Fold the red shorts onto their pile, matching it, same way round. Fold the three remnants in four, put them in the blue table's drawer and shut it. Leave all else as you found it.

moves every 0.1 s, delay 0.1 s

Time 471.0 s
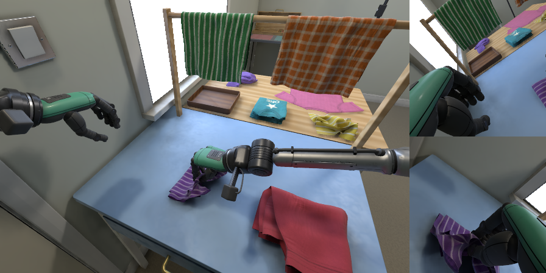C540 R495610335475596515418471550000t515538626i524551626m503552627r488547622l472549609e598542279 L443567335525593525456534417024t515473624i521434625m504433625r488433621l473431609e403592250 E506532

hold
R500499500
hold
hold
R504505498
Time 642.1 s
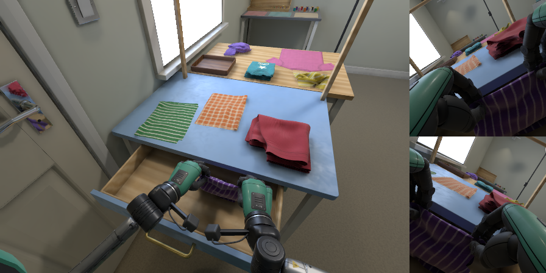C544 R524623319491582557523446581000t517545622i521558625m505556625r487553622l472554610e600587236 L498623329540582540465554424000t516456622i520442625m504443624r488447621l473445609e411598231 E514536

R501482504510502499500 L502482504508498495500
R501482502511502498500 L501482503510498494500
R501481502512503498500 L501481502511498494500
R501482502512503498500 L501483502511498494500
R500490502508501499500 L500489502507498496500
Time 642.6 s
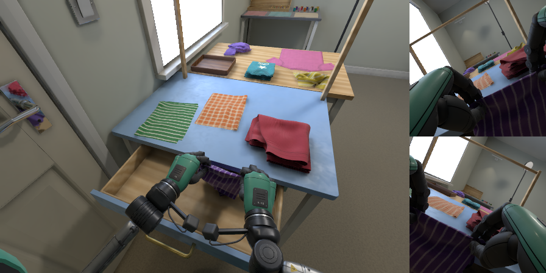C544 R525612322496570572524431568000t517544622i521558625m505556625r487553622l472554610e599588236 L499613332546570554474569433000t516456622i520442625m504443624r488447621l473445609e417600225 E514536

R500497501
hold
hold
hold
hold
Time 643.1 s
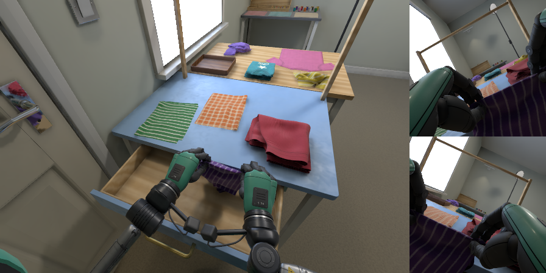C544 R525610323498564576524426563000t516544622i521558625m505556625r487553622l472554610e598588236 L499610333548565559477574437000t516456622i520442625m504443624r488447621l473445609e420601222 E514536

hold
R496484506e498497509 L496484506
R491468512e494496517 L491468513
R488462515e491497519 L488462515
R488464516e489497520 L488464516
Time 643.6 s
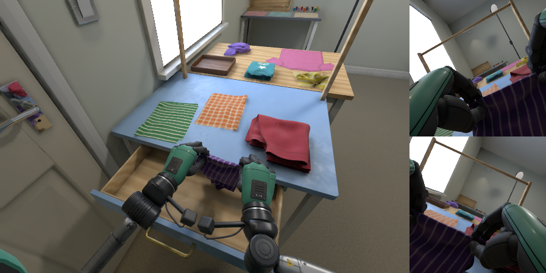C544 R523603326498564576524426563000t516544622i521558625m505556625r487553622l472554610e597587240 L497603336548565559477574437000t516456622i520442625m504443624r488447621l473445609e416600227 E514536

R491472523e489495521 L492472524
R494481531e488494521 L495480532
R496486536e488494521 L496485536
R496487537e488493520 L495486537
R496486536e487492520 L495486536
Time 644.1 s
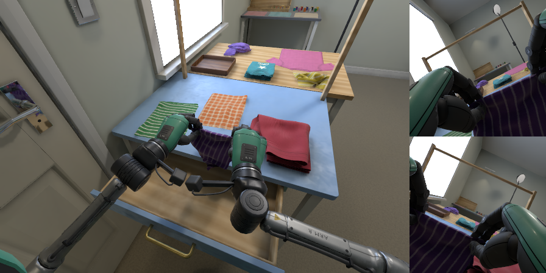C544 R519590340498565576524426563000t516544622i521558625m505556625r487553622l472554610e591585251 L493590350548565559477574437000t516456622i520442625m504443624r488447621l473445609e409597245 E514536

R497486535e487491519 L496486535
R501494532e490493515 L500493532
R505500530e494494511 L504500530
R508503529e495494509 L507503529
R508504529e494494508 L508503528
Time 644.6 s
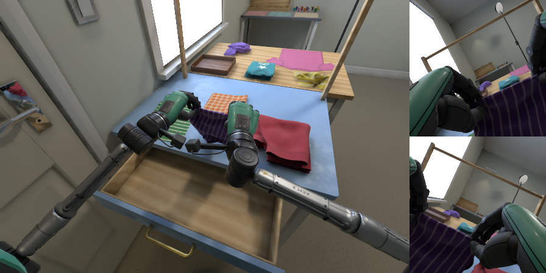C544 R519585358498565576524426563000t516544622i521558625m505556625r487553622l472554610e586581260 L492585369548565559477574437000t516456622i520442625m504443624r488447621l473445609e410593263 E514536

R507503528e493494509 L507503528
R507505526e493495509 L506504526
R505509517 L504508517
R502513506 L501512506
R501515500 L500515500
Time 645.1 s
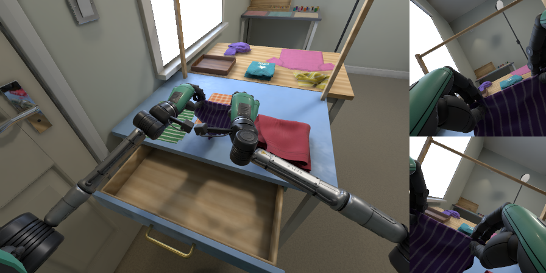C544 R522588372498565576525426563000t516544622i521558625m505556625r487553622l472554610e582578264 L496588382548565559477574437000t516456622i520442625m504443624r488447621l473445609e416591274 E514536

R500514500 L500514500
R500508500 L501509500
R500503500
hold
hold
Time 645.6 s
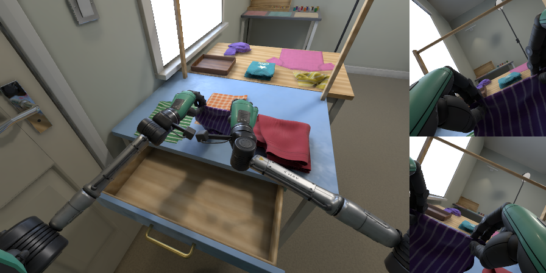C544 R522594373498565576524426563000t516544622i521558625m505556625r487553622l472554610e581580263 L496594383548565559477574437000t516456622i520442625m504443624r488447621l473445609e417592272 E514536

hold
hold
R499498495 L498498496
R497497491 L496496491
R496496489 L495496488
R496496488 L495497488
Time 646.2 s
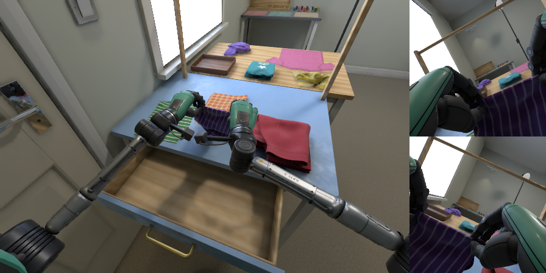C544 R521593370498565576524426563000t516544622i521558625m505556625r487553622l472554610e582581262 L495593380548565559477574437000t516456622i520442625m504443624r488447621l473445609e416593271 E514536

R495499486e503501497 L495499486
R494503483 L494502483
R493504481 L493504482
R493505481 L493505482
R493506484499500500500 L494507484499501500500
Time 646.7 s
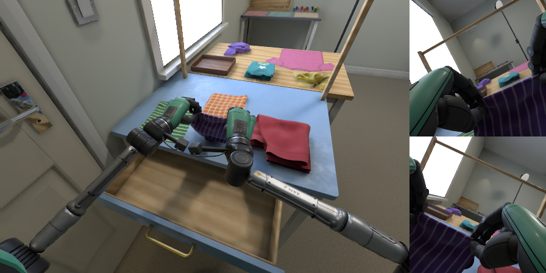C544 R518594362498565576524426563000t516544622i521558625m505556625r487553622l472554610e583583260 L492594372548565559477574437000t516456622i520442625m504443624r488447621l473445609e412594264 E514536

R495509486497500500500 L495509486498501501500
R495510487496499500500 L495510487497500502500
R496510489497499500500e502502497 L496510488497500502500
R497506493e501500499 L498506492
hold
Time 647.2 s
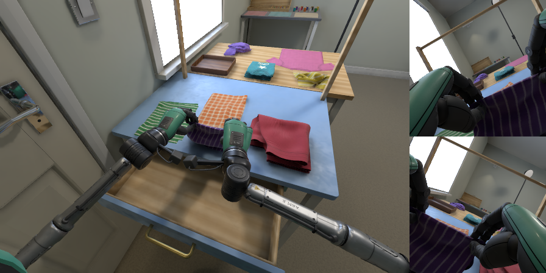C544 R515599354497568573524429567000t516544622i521558625m505556625r487553622l472554610e583585257 L489599364546569556475571434000t516456622i520442625m504443624r488447621l473445609e408594257 E514536

hold
hold
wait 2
R499503495499500501500 L498502495499501500500
R497506491498500501500 L496506491498501501500
R496507489498500500500 L496507489498500501500
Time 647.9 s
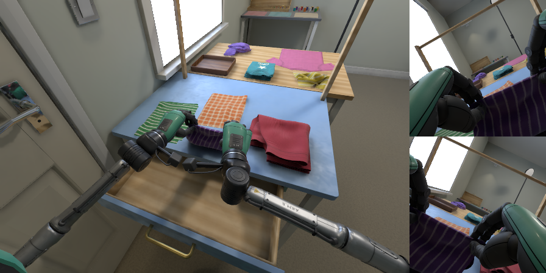C544 R515600353496569573524430567000t516544622i521558625m505556625r487553622l472554610e583585256 L488600363547569555474570434000t516456622i520442625m504443624r488447621l473445609e407594256 E514536

R496506489498500500500 L496507490498500501500
R496507489498499500500 L496507490
R496508490497499500500 L496508489498501501500
R496510490495499501500 L496511489496501503500
R495513489493499501500 L496513490494501504500
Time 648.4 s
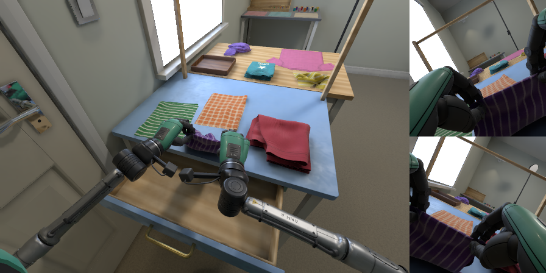C544 R512604347495572569524434571000t516544622i521558625m505556625r487553622l472554610e583588254 L486604357546572552472567431000t516456622i520442625m504443624r488447621l473445609e404593251 E514536

R496515489492499501500e502501498 L496514490492501504500
R496515490491498501500 L496515490492502505500
R496513491492498501500 L496514490493502505500
R497512491492498502500 L497512492493501504500
R497512492492498502500 L497511492493501504500
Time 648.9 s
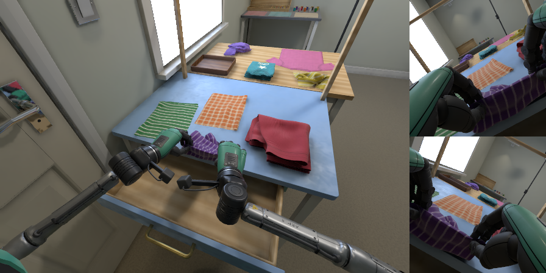C544 R510613341492581557523445581000t517544622i521558625m505556625r487553622l472554610e584589252 L484613351540582540465554424000t516456622i520442625m504443624r488447621l473445609e398588251 E514536

R497511493493499501500 L497510493494501504500
R499506496495499500500 L499506496496501502500
R500502499
R500500500500500500500
hold
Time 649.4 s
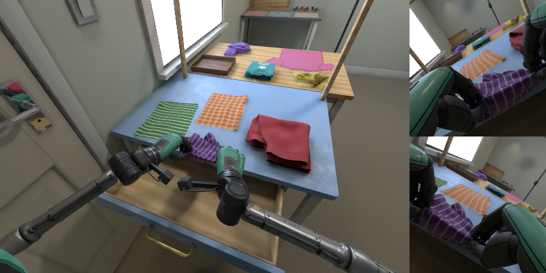C544 R509617338490586550522453586000t517544622i521558625m505556625r487553622l472554610e584589251 L483616349537587533462547420000t516456622i520442625m504443624r488447621l473445609e396585253 E514536

hold
R500501489 L500501489501500500500
R500502479501500500500e506503491 L499502479
R500502475502500500500e507503490 L499503475501500499500
R500503476 L500503476501500499500
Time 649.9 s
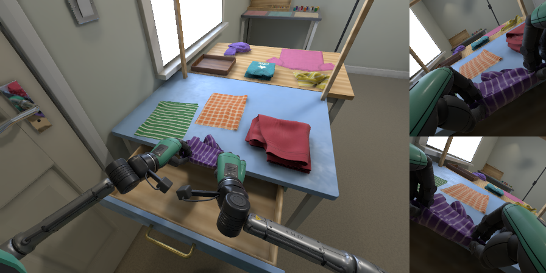C544 R509617333490585551522452585000t517544622i521558625m505556625r487553622l472554610e585590249 L483617343538586534462548421000t516456622i520442625m504443624r488447621l473445609e395585249 E514536

R502507480 L502507480
R504510485499500500500 L505510485499500501500
R506512488498500500500 L506512487
R506512488498500500500 L506512488498500501500e503503493
R505511487498500500500 L505512488
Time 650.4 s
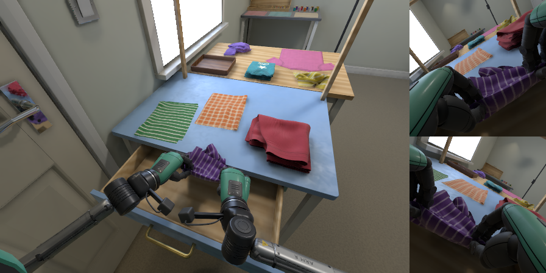C544 R511622323490586550522453585000t517544622i521558625m505556625r487553622l472554610e588592243 L484622333537586534462547421000t516456622i520442625m504443624r488447621l473445609e397588239 E514536

R505511487498500500500 L505512487498501501500
R507513489497499501500 L507513488498501502500
R508515491497499501500 L508514491497501502500
R508516492497500501500e508497494 L509516491497500502500
R509516491496500500500e509497495 L508516491497500502500
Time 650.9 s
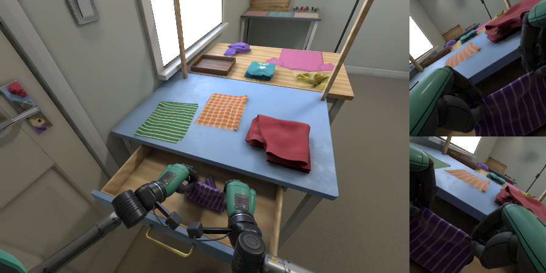C544 R514629317488588546522457588000t517544622i521558625m505556625r487553622l472554610e592592238 L488629327535589530460543419000t516456622i520442625m504443624r488447621l473445609e399590236 E514536

R509515491496499500500 L508516491497501501500
R508515491497499500500 L508515492497501502500
R506513493497499501500 L507513493497500502500
R505512495497499501500 L504511495497500501500
R504510497497500500500 L503510496497501501500
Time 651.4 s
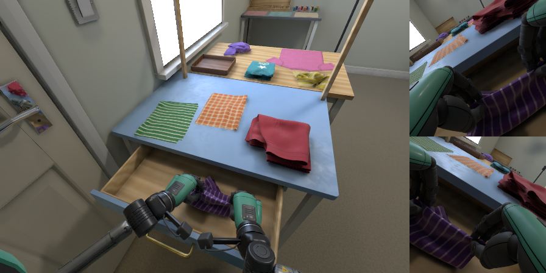C544 R518637312487591540521463591000t517544622i521558625m505556625r487553622l472554610e596591234 L492637323533591525458537417000t516456622i520442625m504443624r488447621l473445609e403593234 E514536

R503510497497500500500 L503511496497501502500
R503511496497499500500 L503511496
R503510496497499501500 L503509496498500501500
R502506497 L502506497
L501502499
